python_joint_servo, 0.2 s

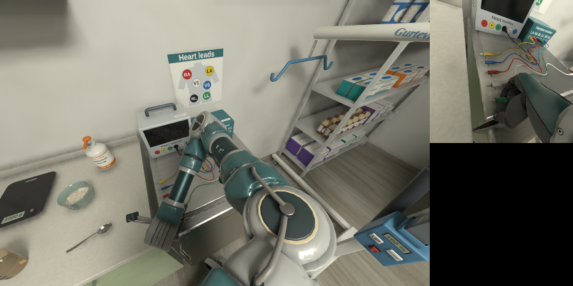R joints 78 35 -126 129 -145 101 -2, 380 -136 846, 23 11 -97, 42 -91 0, 5, tips 18 30 106, 18 58 108, 7 43 74, -10 40 66, -21 39 60. Torso joints 748. Base. Head -53 44. Camera 102 -69 1473, 43 -57 -70, -80 -60 0
arm.servo_j([1.355, 0.607, -2.197, 2.246, -2.535, 1.766, -0.038])
arm.gripper.move(0.005)
arm.move_thumb(0.018, 0.030, 0.106)
arm.move_index(0.018, 0.058, 0.108)
arm.move_middle(0.007, 0.043, 0.074)
arm.move_ring(-0.010, 0.040, 0.066)
arm.move_little(-0.021, 0.039, 0.060)
torso.move(0.748)
base.move(0.000, 0.000, 0.000)
head.move(-0.924, 0.772)

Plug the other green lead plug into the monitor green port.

arm.gripper.move(0.000)
arm.move_thumb(0.018, 0.033, 0.106)
arm.move_index(0.019, 0.054, 0.108)
arm.move_middle(0.007, 0.044, 0.074)
arm.move_ring(-0.010, 0.040, 0.065)
